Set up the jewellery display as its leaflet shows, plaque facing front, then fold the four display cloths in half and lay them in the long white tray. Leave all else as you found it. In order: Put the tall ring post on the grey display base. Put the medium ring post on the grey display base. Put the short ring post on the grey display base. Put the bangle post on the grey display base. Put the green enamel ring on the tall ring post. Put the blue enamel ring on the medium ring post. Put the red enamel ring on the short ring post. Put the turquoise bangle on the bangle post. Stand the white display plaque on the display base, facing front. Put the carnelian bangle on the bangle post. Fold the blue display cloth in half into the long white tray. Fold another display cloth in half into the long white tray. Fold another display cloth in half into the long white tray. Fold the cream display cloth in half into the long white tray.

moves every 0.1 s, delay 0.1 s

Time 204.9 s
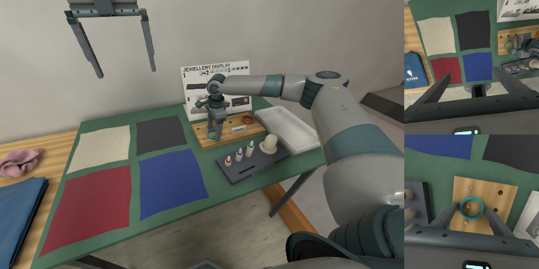C543 R515636393500600500464500593086e590555354 L448543358501600500594500535128e403489286 E480543

hold
hold
R500499499500500500497
hold
R500499499500500500497
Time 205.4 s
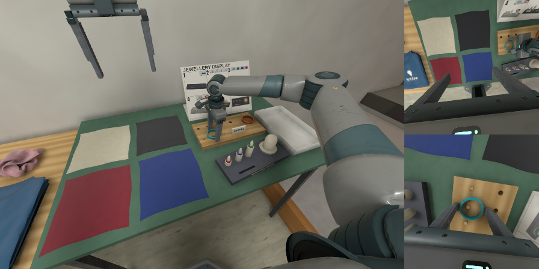C543 R515636393500600500464500593083e590555354 L448543358501600500594500535128e403489287 E480543

hold
R499498498500500500497
R499498498
R499498498500500500497
hold
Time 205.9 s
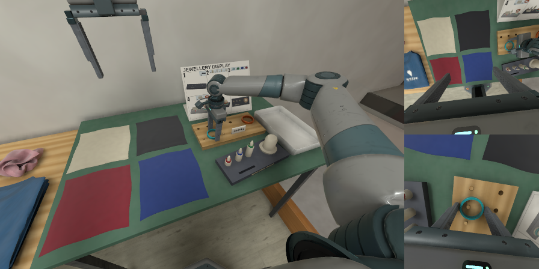C543 R515636393500600500464500593074e590555354 L448543358501600500594500535128e403489287 E480543

R500499499500500500497
hold
R500499499500500500497
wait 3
R499494499
R499487499
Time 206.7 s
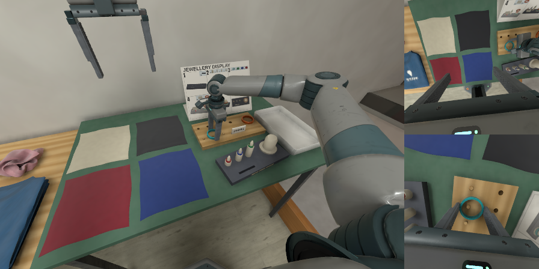C543 R515636393500600500464500593070e590555354 L448543358501600500594500535128e403489287 E480543

R499478499
R500471498
R500464498
R501460498e498480500
R506455496e502476498
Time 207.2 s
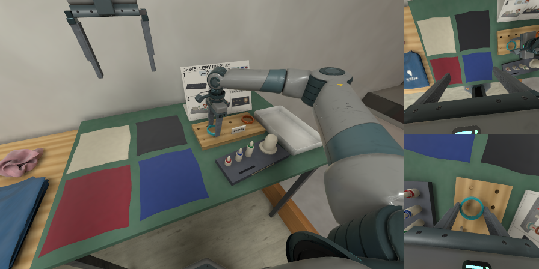C543 R515626393500600500464500593070e591550354 L448543358501600499594500535128e403489286 E480543

R514453494
R530463488
R543478483
R553491480
R556496479
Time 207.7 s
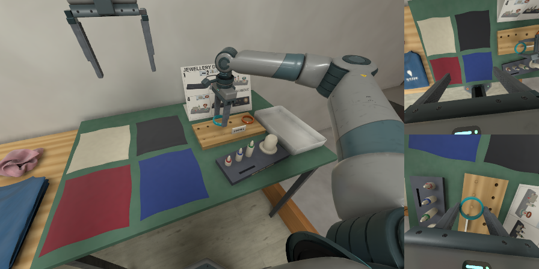C543 R524611390500600500464499593070e600543350 L449543358501600500594500535128e403489287 E480543

R556498478
R556498478
R556498478e545503467
R556497479
R556497479
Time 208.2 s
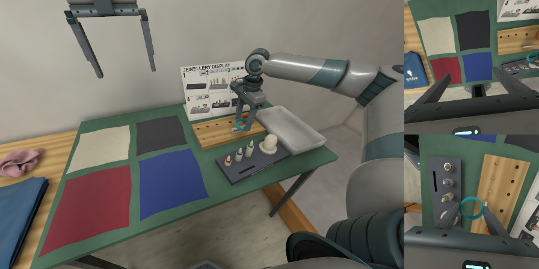C543 R550610381499600501464499593070e625545334 L448543358501600499594500535128e402489287 E480543

R555497479
R553498479
R549499481
R538505485
R525511490
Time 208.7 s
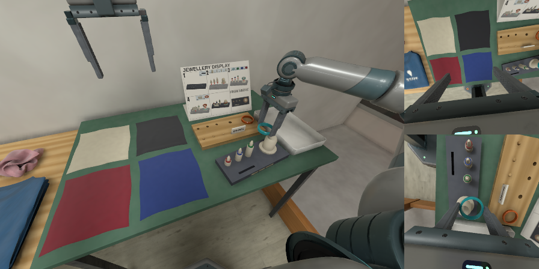C543 R571610373499600500464499593070e638548320 L448543358501600500594500535128e402489287 E480543

R512516494500500499500
R504515497
R501509498
hold
hold
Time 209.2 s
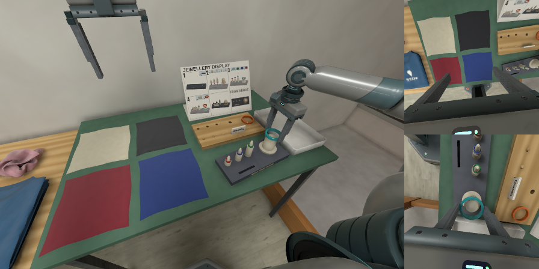C543 R578616371500600500464500593070e643551315 L448543358501600499594500535128e402489287 E480543

R499499499
R499499499
hold
hold
R499503499
R499508499
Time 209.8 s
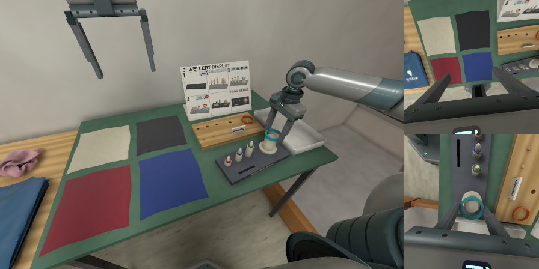C543 R578616371500600500464500593070e643551315 L448543358501600500594500535128e402489287 E480543

R498514499
R499518499
R499521499
R499522499
R499522499
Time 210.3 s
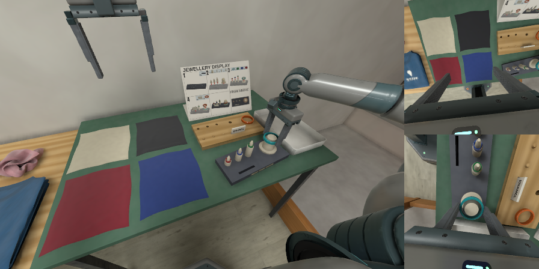C543 R578622371500600500464500593070e642552315 L448543358501600500594500535128e402489287 E480543

R499522499
R500518499
R500514499
R499510499
R499508498
